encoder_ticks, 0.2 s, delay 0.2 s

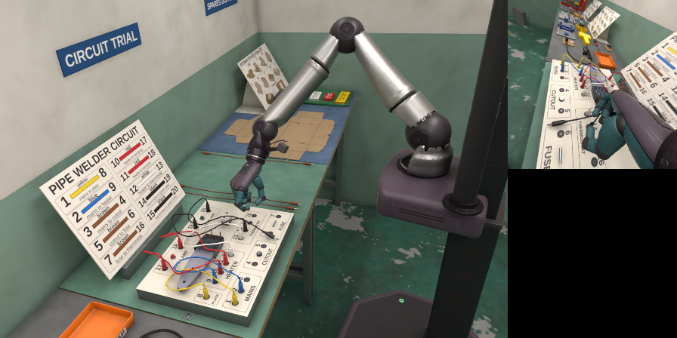R joints 14 49 43 101 15 26 -64, 469 267 897, -22 9 -97, 36 93 1, 10, tips 18 29 106, 18 65 108, 6 43 75, -10 40 66, -22 39 59. Torso joints 684. Base. Camera -59 1083 1591, 46 -73 -50, -86 -50 -7
2203,2607,2534,3192,2217,2348,1324,10,18,29,106,18,65,108,6,43,75,-10,40,66,-22,39,59,684,0,0,2048

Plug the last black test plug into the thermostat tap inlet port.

2209,2647,2541,3256,2220,2256,1307,10,18,29,106,18,65,108,6,43,75,-10,40,66,-21,39,59,684,0,0,2048
